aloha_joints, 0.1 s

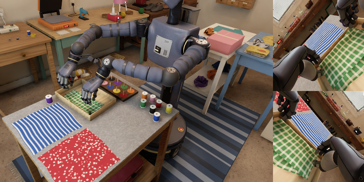R joints 80 43 -79 84 64 -56 25, 681 -213 863, 7 -2 -100, 95 32 6, 21, tips 15 28 124, 21 65 125, 4 65 125, -13 65 122, -27 67 110. L joints 83 9 -84 74 45 -74 61, 662 -35 862, 7 5 -100, -99 13 -6, 22, tips 15 -28 124, 21 -65 125, 4 -65 125, -12 -65 121, -28 -68 109. Torso joints 572. Base. Camera 1101 669 1525, -61 -53 -59, -69 72 7
[1.442, 0.156, -1.464, 1.295, 0.789, -1.286, 1.056, 0.23, 0.015, -0.028, 0.124, 0.021, -0.065, 0.125, 0.004, -0.065, 0.125, -0.012, -0.065, 0.121, -0.028, -0.068, 0.109, 1.395, 0.757, -1.382, 1.460, 1.111, -0.982, 0.443, 0.22, 0.015, 0.028, 0.124, 0.021, 0.065, 0.125, 0.004, 0.065, 0.125, -0.013, 0.065, 0.122, -0.027, 0.067, 0.110, 0.572, 0.000, 0.000, 0.000]

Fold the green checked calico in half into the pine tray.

[1.442, 0.157, -1.461, 1.300, 0.799, -1.296, 1.054, 0.22, 0.015, -0.029, 0.124, 0.021, -0.065, 0.125, 0.004, -0.065, 0.125, -0.012, -0.065, 0.121, -0.028, -0.068, 0.109, 1.397, 0.756, -1.383, 1.463, 1.117, -0.996, 0.441, 0.22, 0.015, 0.028, 0.125, 0.021, 0.065, 0.126, 0.004, 0.065, 0.125, -0.013, 0.065, 0.122, -0.027, 0.067, 0.110, 0.572, 0.000, 0.000, 0.000]
